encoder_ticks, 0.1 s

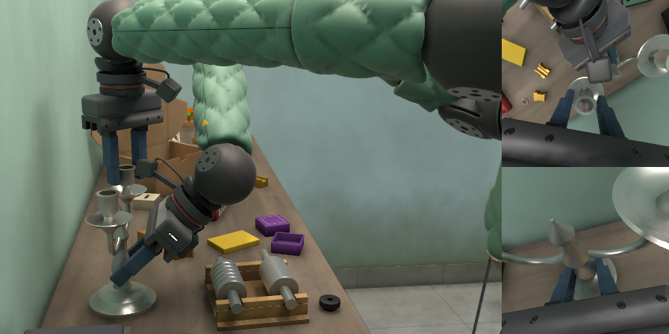R joints -56 142 41 118 51 -67 117, 810 -257 51, 65 -30 -69, -42 -91 0, 30. L joints 108 -5 -99 69 -70 87 -1, 779 -310 181, 0 0 -100, 96 30 0, 36. Torso joints 507. Base. Camera 1060 518 436, -50 -82 -27, -86 51 2
1407,3668,2516,3394,2632,1285,3375,30,3272,1991,924,2834,1249,3036,2041,36,507,0,0,2048

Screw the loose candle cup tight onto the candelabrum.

1407,3668,2516,3394,2632,1285,3373,24,3287,1988,904,2836,1268,3022,2303,36,507,0,0,2048
